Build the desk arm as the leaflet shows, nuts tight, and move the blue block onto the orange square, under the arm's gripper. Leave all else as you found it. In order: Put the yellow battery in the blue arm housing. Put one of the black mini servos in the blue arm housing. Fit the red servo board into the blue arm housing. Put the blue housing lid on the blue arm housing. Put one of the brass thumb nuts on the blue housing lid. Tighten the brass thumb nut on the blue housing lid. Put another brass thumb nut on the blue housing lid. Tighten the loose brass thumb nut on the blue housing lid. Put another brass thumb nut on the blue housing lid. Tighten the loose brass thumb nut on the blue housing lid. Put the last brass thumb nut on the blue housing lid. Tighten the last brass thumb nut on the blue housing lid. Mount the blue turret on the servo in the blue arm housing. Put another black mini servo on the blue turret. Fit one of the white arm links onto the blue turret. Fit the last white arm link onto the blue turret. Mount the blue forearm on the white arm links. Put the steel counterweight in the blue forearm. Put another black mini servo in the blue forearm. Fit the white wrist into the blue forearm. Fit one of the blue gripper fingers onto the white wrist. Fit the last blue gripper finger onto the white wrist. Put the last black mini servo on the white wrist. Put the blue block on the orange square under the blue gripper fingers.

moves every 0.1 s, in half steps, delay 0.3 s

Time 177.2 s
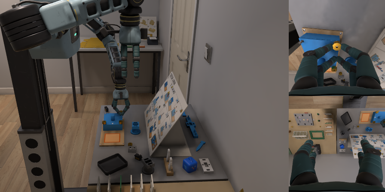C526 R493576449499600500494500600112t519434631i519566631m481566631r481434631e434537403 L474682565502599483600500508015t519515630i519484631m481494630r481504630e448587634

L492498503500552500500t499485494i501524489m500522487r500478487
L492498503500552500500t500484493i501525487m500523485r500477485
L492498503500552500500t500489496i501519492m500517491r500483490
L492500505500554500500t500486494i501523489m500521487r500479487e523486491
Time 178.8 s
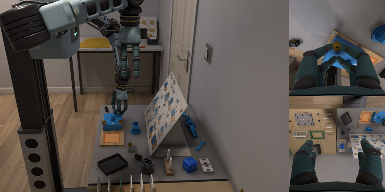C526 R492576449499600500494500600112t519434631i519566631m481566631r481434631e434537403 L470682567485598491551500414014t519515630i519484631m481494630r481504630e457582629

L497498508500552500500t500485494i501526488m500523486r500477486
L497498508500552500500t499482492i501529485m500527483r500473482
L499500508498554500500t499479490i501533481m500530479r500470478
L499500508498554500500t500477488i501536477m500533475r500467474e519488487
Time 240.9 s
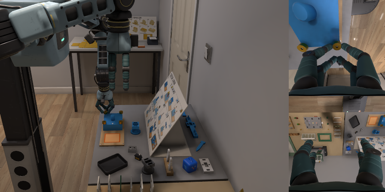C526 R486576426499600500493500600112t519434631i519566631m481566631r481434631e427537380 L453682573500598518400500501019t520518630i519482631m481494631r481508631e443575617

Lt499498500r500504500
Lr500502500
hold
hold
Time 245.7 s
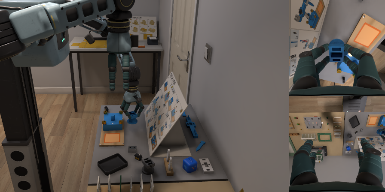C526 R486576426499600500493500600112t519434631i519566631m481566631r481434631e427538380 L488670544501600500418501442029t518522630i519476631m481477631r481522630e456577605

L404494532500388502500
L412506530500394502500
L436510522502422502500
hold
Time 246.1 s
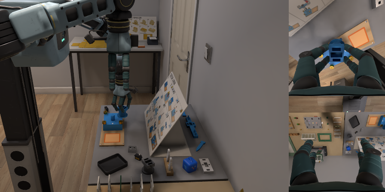C526 R486576426499600500493500600112t519434631i519566631m481566631r481434631e427537380 L474665548501600500466501406029t518522630i519476631m481477631r481522630e447577614

hold
hold
hold
hold
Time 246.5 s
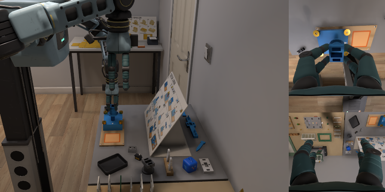C526 R486576426500600500493500600112t519434631i519566631m481566631r481434631e427537380 L464666552500600501506501400029t518522630i519476631m481477631r481522630e442579616

hold
L498500500
L500504500
L500508500
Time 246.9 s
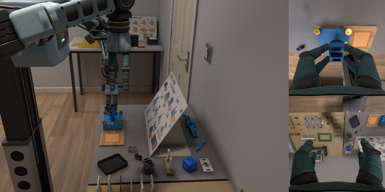C526 R486576426499600500493500600112t519434631i519566631m481566631r481434631e427537380 L464666552500600501507501400029t518522630i519476631m481477631r481522630e442579616

L500512500
L498514500500502498500
L498514502
L498514502
L498514502
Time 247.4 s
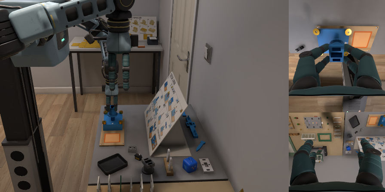C526 R486576426499600500493500600112t519434631i519566631m481566631r481434631e427537380 L465668552500600501507501400029t518522630i519476631m481477631r481522630e442579616

L498514500
L498516500
L498516500
L498516502
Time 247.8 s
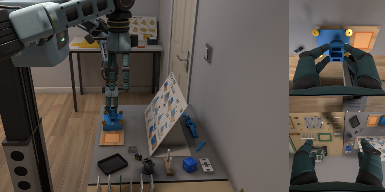C526 R486576426499600500493500600112t519434631i519566631m481566631r481434631e427537380 L464670552500600501506501400029t518522630i519476631m481477631r481522630e442580615

L498514502
L498514502
L498514500
L498514500
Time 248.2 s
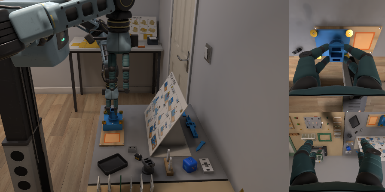C526 R486576426499600500493500600112t519434631i519566631m481566631r481434631e427537380 L465673552500600501506501400029t518522630i519476631m481477631r481522630e442582614

L498512500
hold
hold
hold
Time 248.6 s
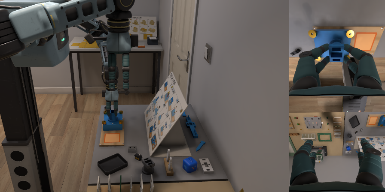C526 R486576426499600500493500600112t519434631i519566631m481566631r481434631e427537380 L465675552500600501506501400029t518522630i519476631m481477631r481522630e442583614

Lt500485495i500526489m500527488r500476490
Lt500494498i500510497m500511497r500490497
Lt500501500i500499500m500499500r500501500
Lt500503500i500497500m500497500r500503500
Lt500504500i500495500m500495500r500504500
Lt500504500r500504500
Li500498500m500497500
Lt500502500i500499500m500498500r500502500
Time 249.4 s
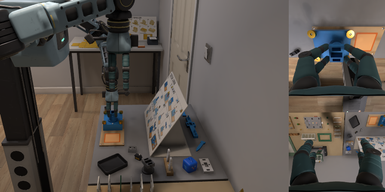C526 R486576426499600500493500600112t519434631i519566631m481566631r481434631e427537380 L465676551500600501506501400035t518525630i519473631m481474631r481525630e442583613

Lt500502500r500502500
Lt500502501
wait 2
L498468506500506500500t500498500i500502500m500503500r500498500
L493440516500516500500t500491498i500513498m500514497r500487498
L483438551500536500500t500496499i500505500m500505499r500496500
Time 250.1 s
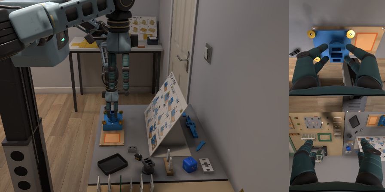C526 R486576426499600500493500600112t519434631i519566631m481566631r481434631e427537380 L465676552500600501506501400043t518530631i519471631m481470631r481529630e442583613

L466462588500556500500t500489497i500516496m500516495r500484496
L456496617500572502500t500502501i500497501m500496501r500503501
L451522631498580502500
L451536637498582502500t500505502i500492502
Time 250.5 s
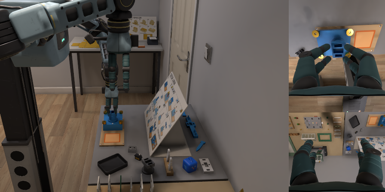C526 R486576426499600500493500600112t519434631i519566631m481566631r481434631e427537380 L464669555501600501495501400030t518524630i519478630m481478630r481522630e439576620

L451542639500582500500
L451546637500582500500
L451548633500580500500
L454556621500576500500e469476512
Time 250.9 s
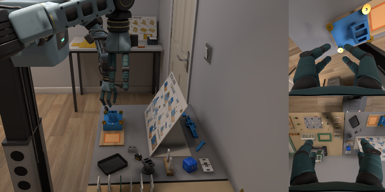C526 R486576426499600500493500600112t519434631i519566631m481566631r481434631e427537380 L457671575500600500455500411033t518525631i519476631m481475630r481524631e427568628

L461558602500568500500
L473544570500550500500
hold
L495510516502512500500
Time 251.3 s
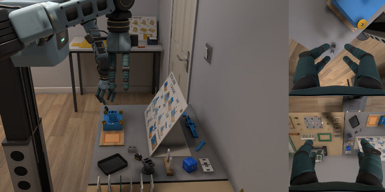C526 R486576426499600500493500600112t519434631i519566631m481566631r481434631e427537380 L450679595500600499422500437034t518526631i519475631m481475631r481525631e420563631

hold
hold
hold
hold
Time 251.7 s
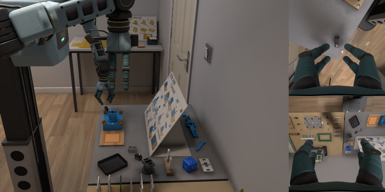C526 R486576427499600500493500600112t519434631i519566631m481566631r481434631e427537380 L447684602500600499413500451034t518526631i519475631m481475631r481525631e420563631

hold
hold
L498500498
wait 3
L498518500500502500500t500495500i500505500m500504500r500496500
L498534500
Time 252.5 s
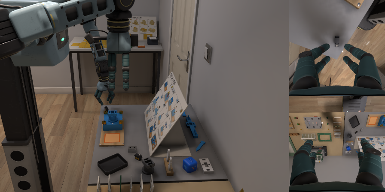C526 R486576426499600500493500600112t519434631i519566631m481566631r481434631e427537380 L447684602500600500413500451034t518526631i519475631m481475631r481525631e421564630

L498546500t500495500r500496500
L500544502t500495500i500505500m500504500r500496500
L498530500t500495500i500504500m500504500r500496500
L498516500t500495500i500504500m500504500r500496500
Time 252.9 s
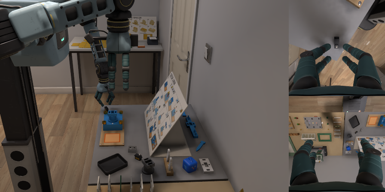C526 R486576426499600500493500600112t519434631i519566631m481566631r481434631e427537380 L447688601500600500412500452026t518521631i519479631m481478631r481522631e423566629

Lt500495500i500504500m500504500r500496500
Lt500495500i500504500m500504500r500496500
Lt500495500i500504500m500504500r500496500
Lt500497500i500505500m500504500r500496500
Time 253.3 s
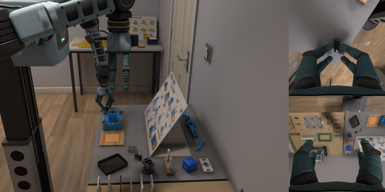C526 R486576426499600500493500600112t519434631i519566631m481566631r481434631e427537380 L447692602500600500412500452015t518515631i519483631m481482631r481517631e425569628

Lt500500499i500499500m500504501r500496501
Lm500504500r500496500
Lm500504500r500496500
Lm500505500r500495500
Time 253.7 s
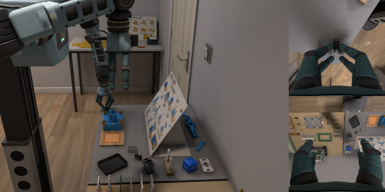C526 R486576426499600500493500600112t519434631i519566631m481566631r481434631e427537380 L447692602500600500412500452011t518513632i519485632m481487631r481513631e425569628

Lt500501500i500501500m500505500r500495500
Lm500505500r500495500
Lt501500500i500502499m500501499r500499499
Lt500493498i500512496m500510495r500490495
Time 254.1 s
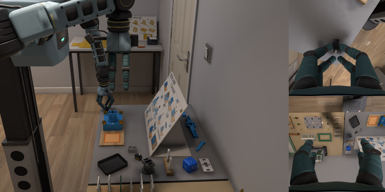C526 R486576426499600500493500600112t519434631i519566631m481566631r481434631e427537380 L447692602500600500412500452013t518513631i519484631m481492631r481508631e425569628

Lt500487495i500521491m500519490r500481490
Lt500483492i500525487m500523486r500476486
Li500523488
Li500523488
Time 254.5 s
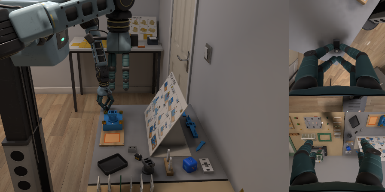C526 R486576426499600500493500600112t519434631i519566631m481566631r481434631e427537380 L447692602500600500412500452009t519512630i519487631m481494630r481505630e425569628

L500496498m500522487
L503476490500488500500
L505454478500470500500
L513442457500440498500
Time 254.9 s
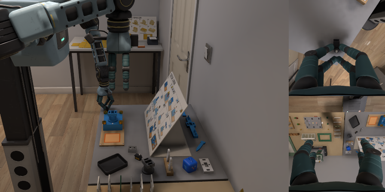C526 R486576426499600500493500600112t519434631i519566631m481566631r481434631e427537380 L447692602500600500412500452008t519511630i519487630m481495630r481505630e425569628

L518444437500412498500
L521450423500392500500
L525454417500384500500
L525456415500380500500
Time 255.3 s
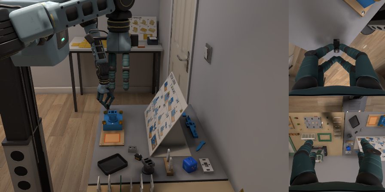C526 R486576426499600500493500600112t519434631i519566631m481566631r481434631e427537380 L449685596500600500427500432008t519511630i519487630m481495630r481505630e422566629

L526456413500380500500e527518488
L526456413500378500500
L526454413502380500500
L526456413502380500500
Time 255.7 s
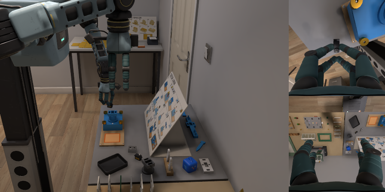C526 R486576426499600500493500600112t519434631i519566631m481566631r481434631e427537380 L453678583500600500481500402008t519511630i519487630m481495630r481505630e424568628

L526456413502380500500
L526456413500378500500
L526456413500378500500
L526458413500378500500
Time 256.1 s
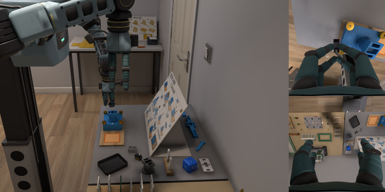C526 R486576426499600500493500600112t519434631i519566631m481566631r481434631e427537380 L457671570499600501544501410008t519511630i519487630m481495630r481505630e429573625

L526466413500378502500e541542459
L523490419500380502500
L523514429500386500500
L513522451500416500500
